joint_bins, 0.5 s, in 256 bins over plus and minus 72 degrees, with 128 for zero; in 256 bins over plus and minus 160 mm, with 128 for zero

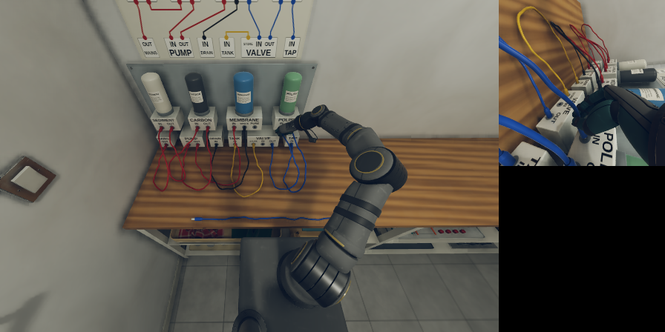R joints 43 54 52 73 6 47 -118, 630 -3 998, 53 1 -85, 0 100 0, 0, tips 12 33 103, 19 43 103, 6 49 105. Torso joints 573. Base. Head 0 52. Camera 13 158 1538, 62 0 -79, 0 -100 0

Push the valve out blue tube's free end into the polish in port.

122 133 125 116 126 133 129 0 126 119 135 129 132 130 128 132 131 128 128 128 128 128 128
